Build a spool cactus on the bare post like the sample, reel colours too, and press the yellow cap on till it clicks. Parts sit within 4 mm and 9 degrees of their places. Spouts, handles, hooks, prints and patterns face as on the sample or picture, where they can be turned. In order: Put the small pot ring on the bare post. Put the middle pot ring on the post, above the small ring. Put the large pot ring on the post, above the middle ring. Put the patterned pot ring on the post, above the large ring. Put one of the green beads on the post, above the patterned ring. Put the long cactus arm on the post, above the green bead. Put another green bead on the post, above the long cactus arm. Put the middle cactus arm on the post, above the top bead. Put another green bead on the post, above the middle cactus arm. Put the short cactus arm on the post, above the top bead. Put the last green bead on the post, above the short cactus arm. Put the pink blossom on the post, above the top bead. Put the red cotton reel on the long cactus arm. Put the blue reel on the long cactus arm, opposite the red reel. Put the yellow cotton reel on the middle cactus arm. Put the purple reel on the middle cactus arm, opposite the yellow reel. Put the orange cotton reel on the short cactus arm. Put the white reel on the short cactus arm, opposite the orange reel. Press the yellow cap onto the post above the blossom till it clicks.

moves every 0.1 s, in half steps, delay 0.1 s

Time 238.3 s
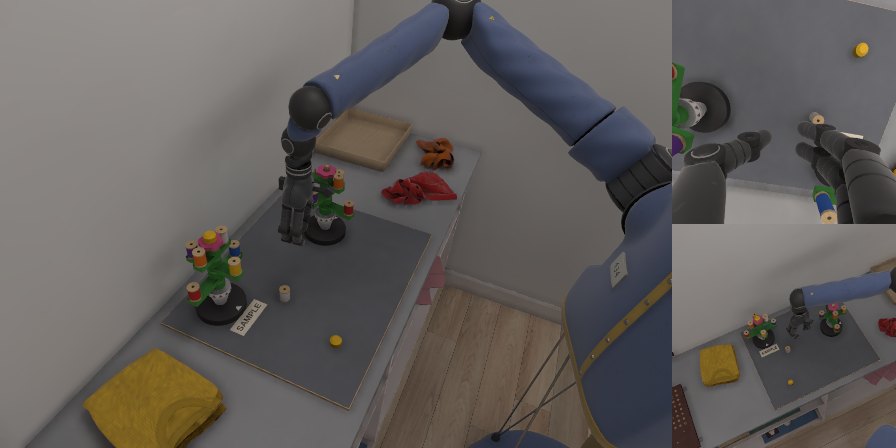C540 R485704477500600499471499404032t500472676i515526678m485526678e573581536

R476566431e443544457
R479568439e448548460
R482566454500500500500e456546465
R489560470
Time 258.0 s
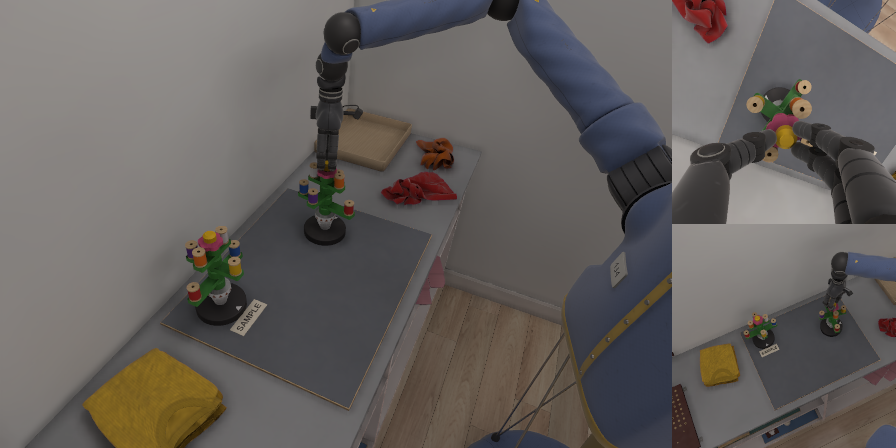C540 R502681529499600493497493400019t500479676i515520678m485521677e608576560

hold
hold
Rt500510496i500491497m500491498
Rt500519492i500484494m500485495
Rt500523489i500481492m500481493
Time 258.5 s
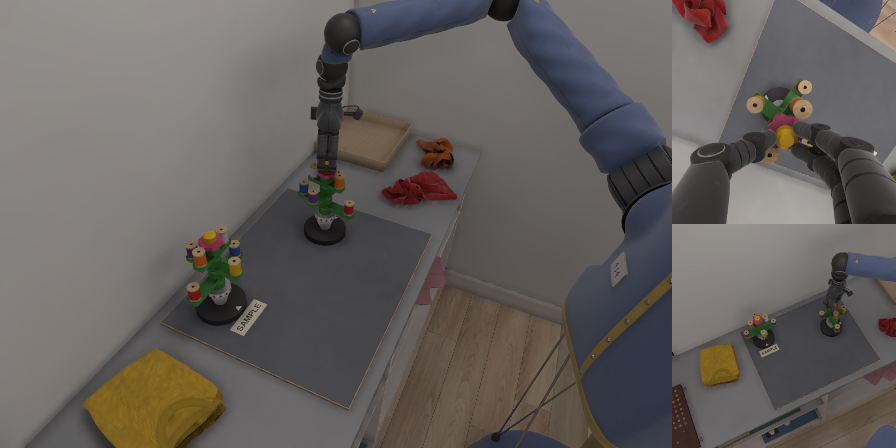C540 R502681529499600493497493400018t500480675i515520677m485520677e608576561

Rt500524489m500481493
R503500496i500482493
R502506498
R502512498
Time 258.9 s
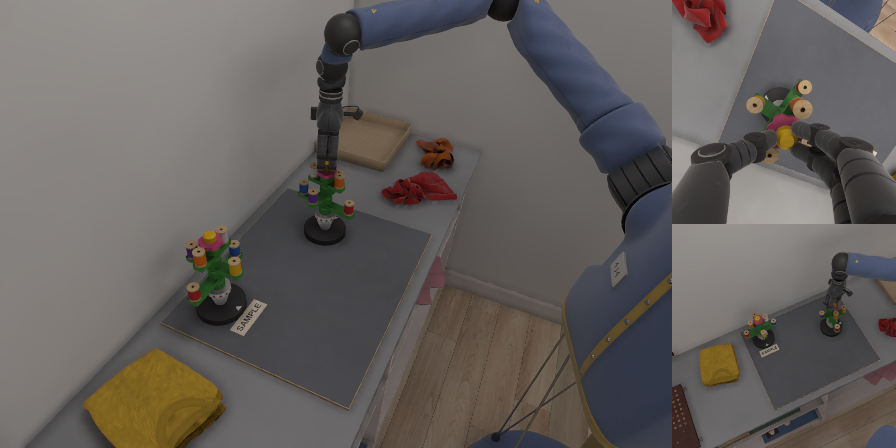C540 R502682529499600493497493400016t500481675i515519677m485520677e608576561

R502516498
R503518496
R503522496
R502524498
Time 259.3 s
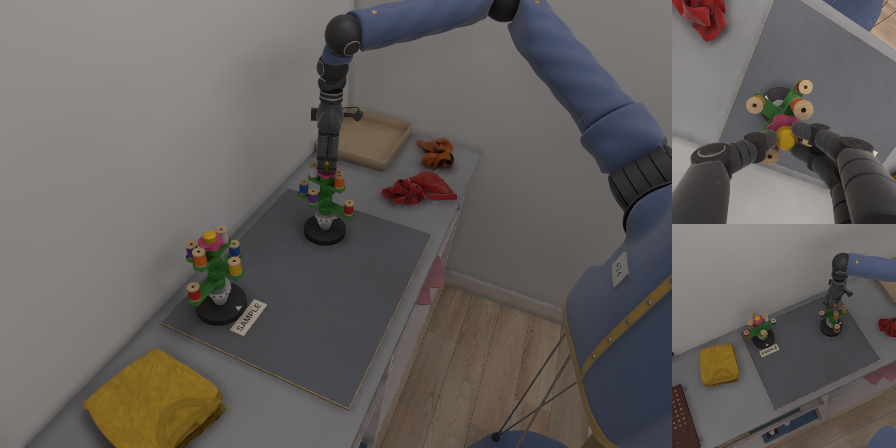C540 R502682529499600493497493400016t500481675i515518676m485520677e608577561

hold
R503516496
R503510496
R503506496e496502499
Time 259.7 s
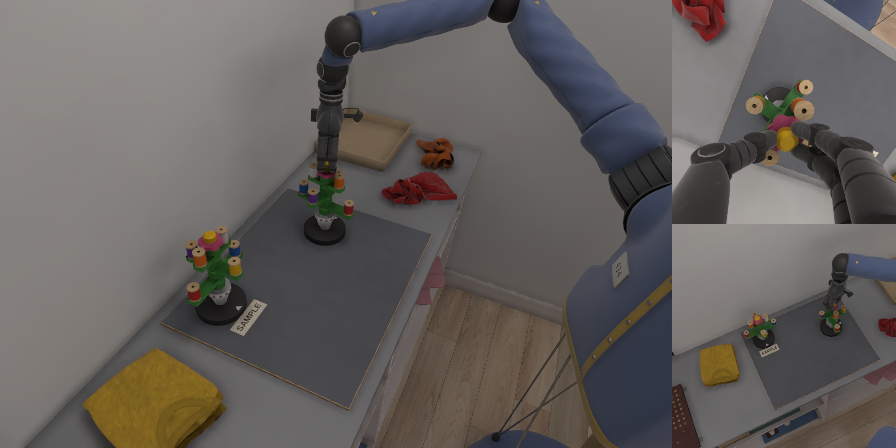C540 R502683529499600493497493400016t500481674i515518676m485520677e608577561

R503502496e496498497
hold
R503502496
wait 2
R503496496t500518493i500487495m500484494
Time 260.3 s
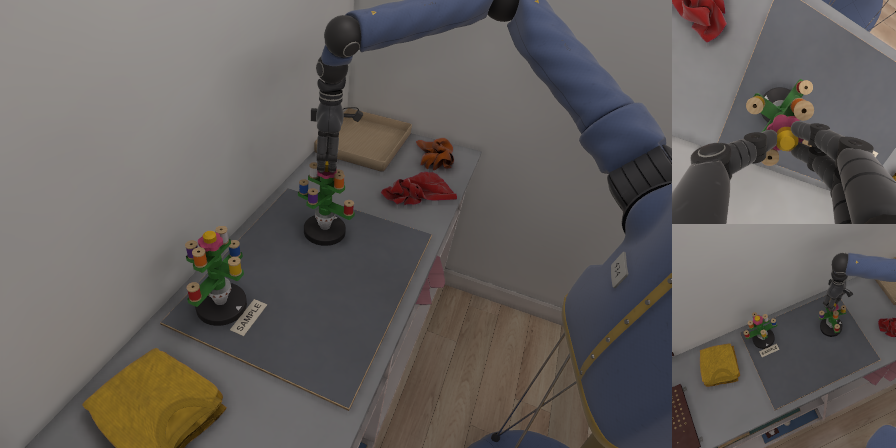C540 R502683529499600493497493400016t500481675i515518676m485520677e608576561

R503492496t500512496i500491498m500488497
R503490496t500508498i500494499m500492498
R503486496t500506498i500496499m500494498
R503484496t500504499i500497499m500495498
R501484496498500500500t500503499i500498499m500496499
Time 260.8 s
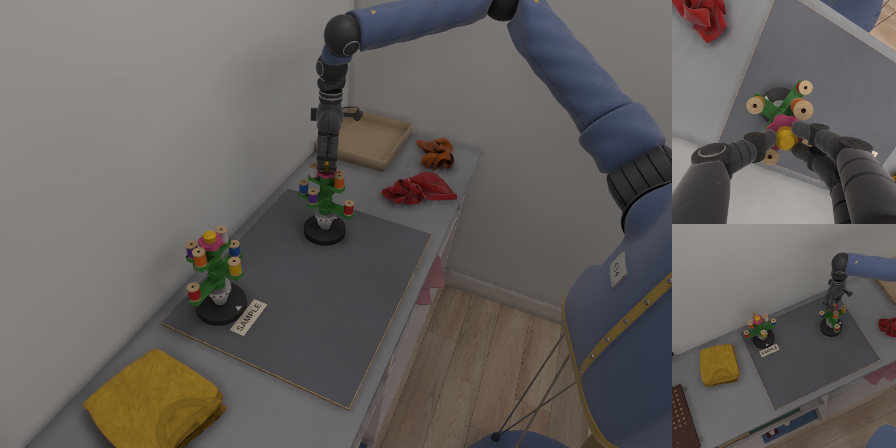C540 R502682529499600493497493400018t500479676i515519678m485521678e608576561

R500486498t500503499i500499499m500496499
R502494498500500500500t500502499i500501500m500499499
Rt500501500i500500501m500499500
hold
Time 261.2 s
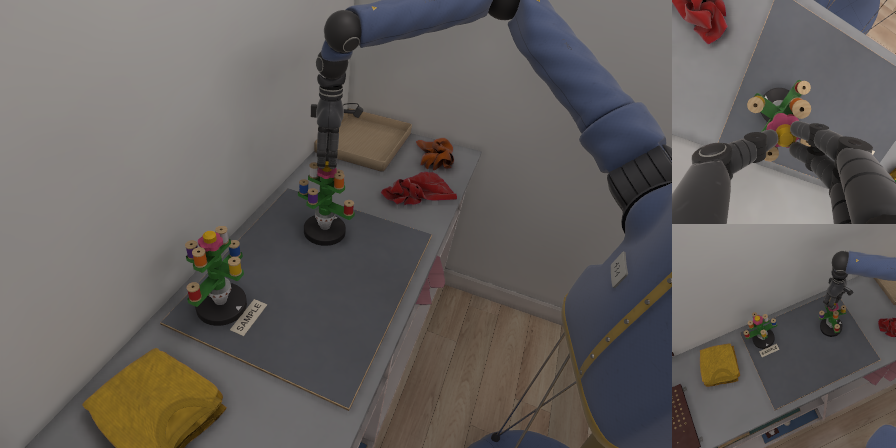C540 R502680529499600492497492400015t500481675i515518677m485518677e608575561

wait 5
Rt500498500i500502500m500502500
Rt500497500i500504500m500503500
Rt500495500i500505500m500505500
Rt500491500i500509500m500509500
Rt500484500i500516500m500517500
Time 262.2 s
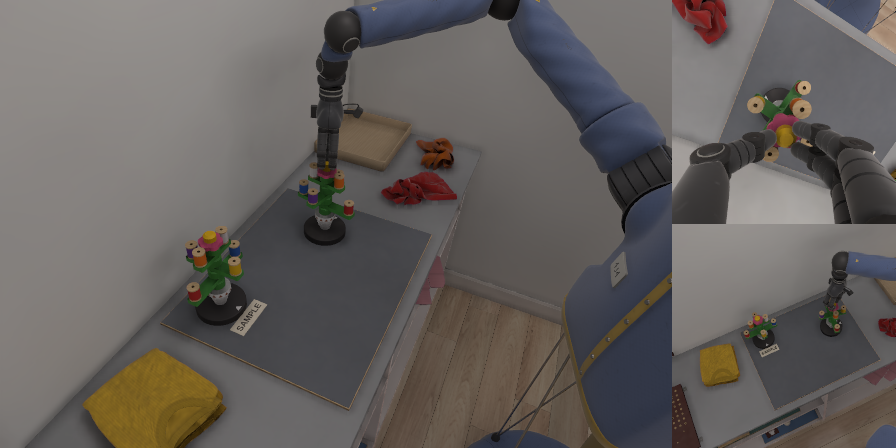C540 R502680529499600492497492400022t500477676i515522678m485522677e608575561

Rt500483501i500517501m500517501
hold
Ri500506500m500506500
hold
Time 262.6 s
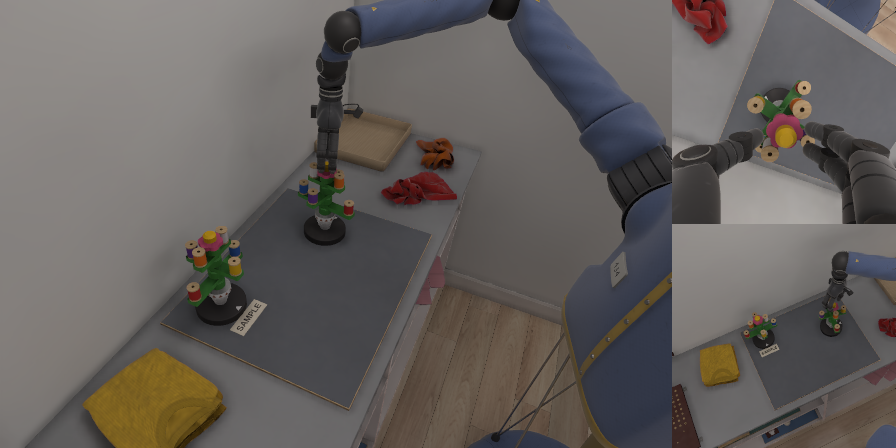C540 R502680529499600492497492400057t500460676i515539679m485539678e608575561

hold
R503492496i500501500
R503482496
R511470494
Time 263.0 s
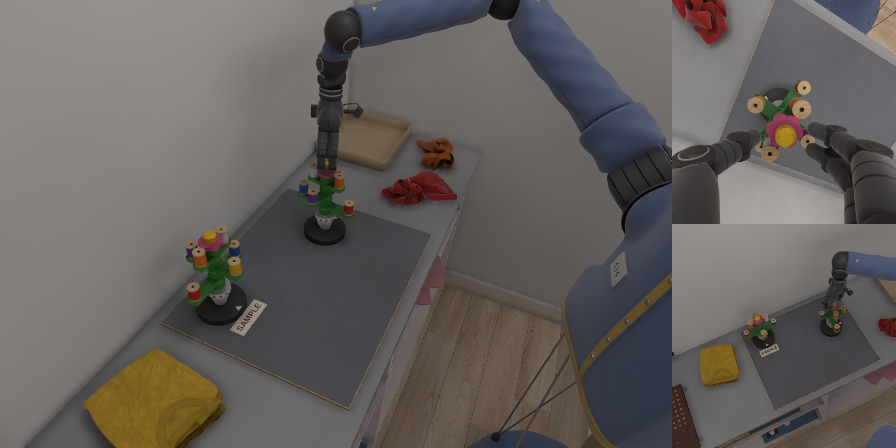C540 R502679529499600492497492400059t500459677i515540678m485540678e609575560

R526462491
R550458485e536488513
R569460480e551490520
R582466476e560500525
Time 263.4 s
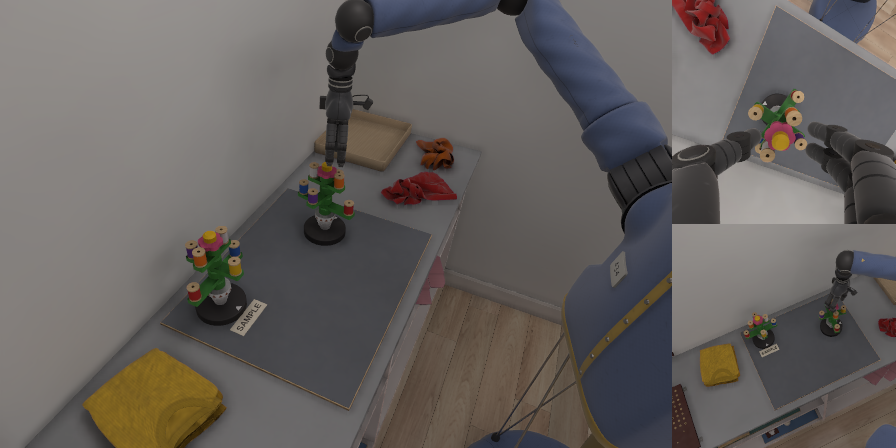C540 R509672527499600492497492400059t500459677i515540678m485540678e614573562

R590474476e564510530
R588484476e560516529
R582492476e554518526
R569498480e545520523
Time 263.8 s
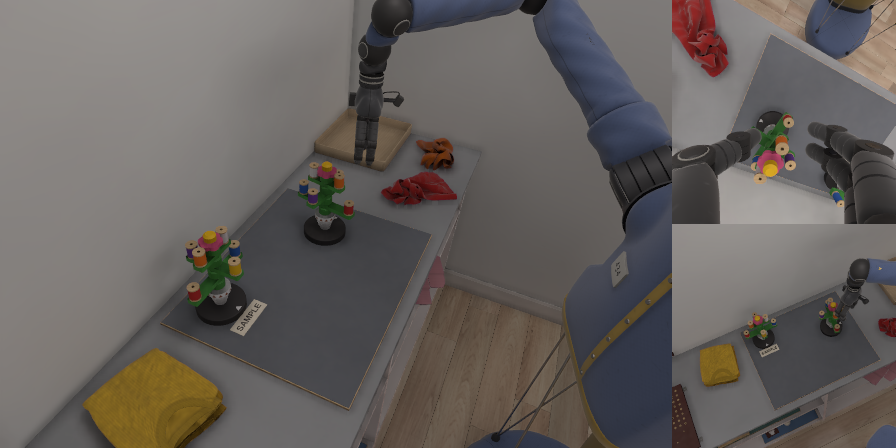C540 R528667522498600493497493400059t500459677i515540678m485540678e628573568

R556498484e535518519
R543500488e526516515
R530498491
R517498495
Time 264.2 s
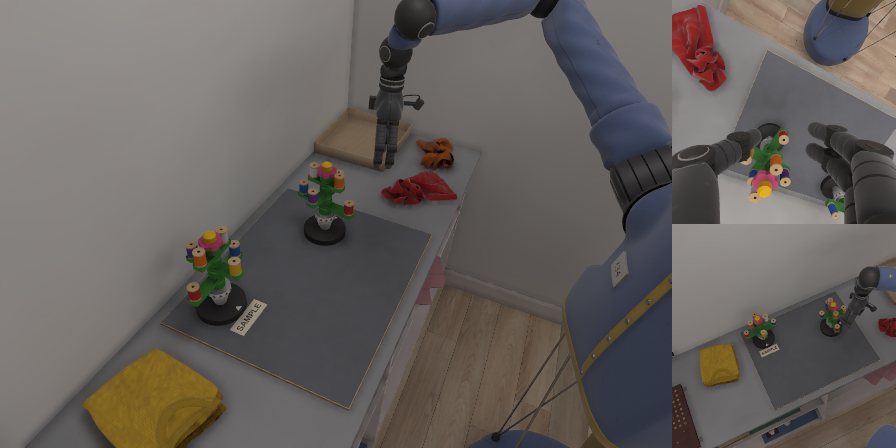C540 R539668520499600492497492400059t500459677i515540678m485540678e637577573

hold
R503498496
hold
hold
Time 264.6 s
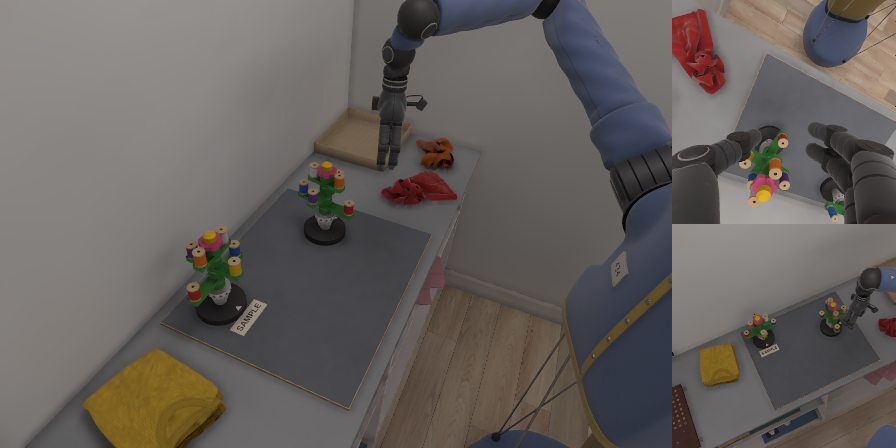C540 R540668519499600492497492400059t500459677i515540678m485540678e638577573

hold
hold
hold
hold
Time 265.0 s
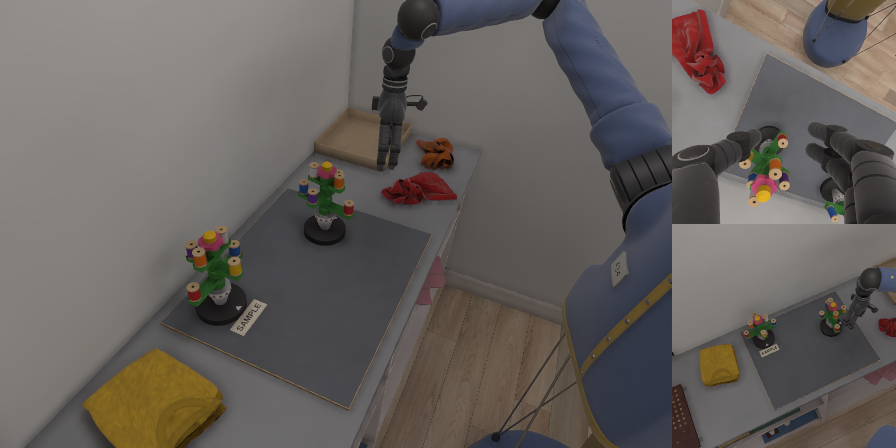C540 R540668519499600492497492400059t500459677i515540678m485540678e638577573

done
